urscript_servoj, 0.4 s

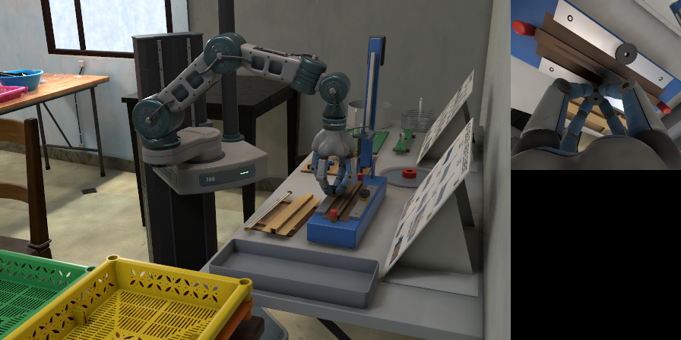R joints 60 -107 42 71 0 67 113, 471 206 91, 0 0 -100, 41 -91 0, 20, tips 0 -20 157, 20 0 158, 0 20 157, -20 0 157. Torso joints 532. Base. Camera 1571 -578 613, -84 43 -33, 46 89 -2
servoj([1.0459, -1.8647, 0.7376, 1.2416, 0.0050, 1.1654, 1.9649])
rq_move(222)
set_thumb([0.000, -0.020, 0.157])
set_index([0.020, 0.000, 0.158])
set_middle([0.000, 0.020, 0.157])
set_ring([-0.020, 0.000, 0.157])
set_torso([0.532])
set_base([0.000, 0.000, 0.0000])

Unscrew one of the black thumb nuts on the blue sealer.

servoj([1.0215, -1.8398, 0.7267, 1.2598, -0.0025, 1.1619, 1.0618])
rq_move(246)
set_thumb([0.000, 0.003, 0.143])
set_index([-0.016, 0.000, 0.133])
set_middle([0.000, -0.014, 0.134])
set_ring([0.017, 0.000, 0.133])
set_base([0.000, 0.000, 0.0003])
